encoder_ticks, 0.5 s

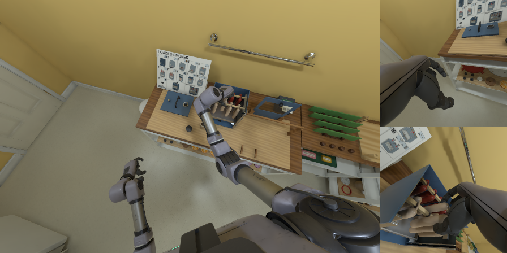R joints 23 -5 77 -55 -83 35, 544 -367 279, -23 -43 -88, 72 -68 14, 34, tips 15 12 124, 23 78 126, 5 45 63, -12 43 56, -28 40 51. L joints -22 1 114 11 -54 10, 362 237 126, 2 -27 -96, -99 -13 1, 36, tips 15 -11 124, 24 -81 126, 5 -43 74, -11 -40 66, -27 -38 59. Torso joints 708. Base. Camera 213 -19 935, 34 -12 -93, -33 -94 0
2313,1986,2927,1426,1099,2451,34,15,12,124,23,78,126,5,45,63,-12,43,56,-28,40,51,1803,2064,3344,2170,1430,2166,36,15,-11,124,24,-81,126,5,-43,74,-11,-40,66,-27,-38,59,708,0,0,2048

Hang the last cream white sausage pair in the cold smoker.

2294,1992,2844,1419,1162,2533,19,16,21,123,22,69,125,5,45,64,-12,43,56,-27,40,51,1803,2064,3343,2170,1430,2166,36,15,-10,124,23,-81,126,5,-43,74,-11,-40,65,-27,-38,59,708,0,0,2048
